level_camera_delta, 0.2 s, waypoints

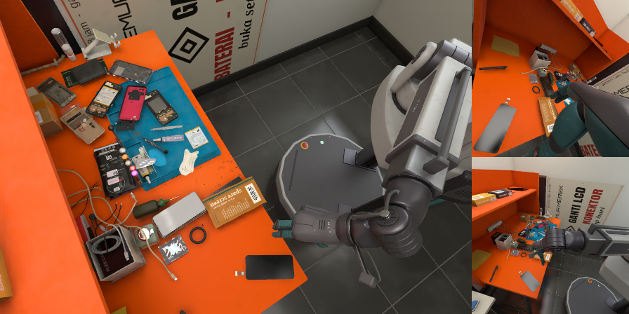R 209 667 85, 0 100 0, -97 0 25, 93, tips 15 -10 122, 24 103 119, 6 105 123, -9 32 79, -18 32 70. Camera 1670, 8 91 40, 100 -9 0

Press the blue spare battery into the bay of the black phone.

R481511527500500500499t500505500i500496501m500495500r500500500l500500500
